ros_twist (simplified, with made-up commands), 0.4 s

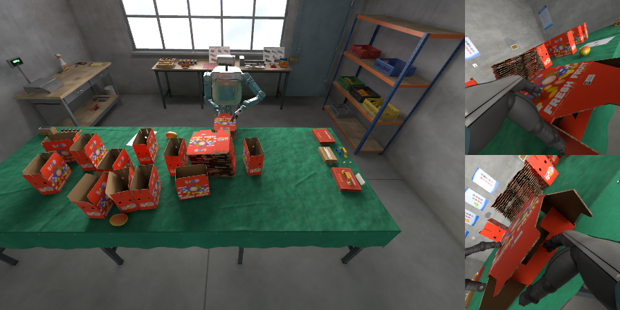R 483 -1 70, 49 87 -9, 79 -49 -38, 96, tips 16 -12 123, 22 107 123, 4 106 125. L 567 102 130, 6 -41 -91, -85 46 -27, 96, tips 15 12 123, 21 -105 124, 4 -106 125. Base. Camera 2489 98 1322, -74 0 -67, -2 100 1

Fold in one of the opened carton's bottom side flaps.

right_twist: {linear: {x: 0.000, y: 0.000, z: 0.000}, angular: {x: 0.00, y: 0.00, z: 0.00}}
right_gripper: {position: 0.096}
right_thumb: {thumb_x: 0.000, thumb_y: 0.000, thumb_z: 0.000}
right_index: {index_x: -0.001, index_y: -0.010, index_z: 0.002}
right_middle: {middle_x: 0.000, middle_y: 0.000, middle_z: 0.000}
left_twist: {linear: {x: -0.008, y: -0.025, z: -0.004}, angular: {x: 0.00, y: -0.07, z: 0.41}}
left_gripper: {position: 0.088}
left_thumb: {thumb_x: 0.000, thumb_y: 0.000, thumb_z: 0.000}
left_index: {index_x: 0.000, index_y: 0.000, index_z: 0.000}
left_middle: {middle_x: 0.000, middle_y: 0.000, middle_z: 0.000}
cmd_vel: {linear: {x: 0.000, y: 0.000}, angular: {z: 0.000}}
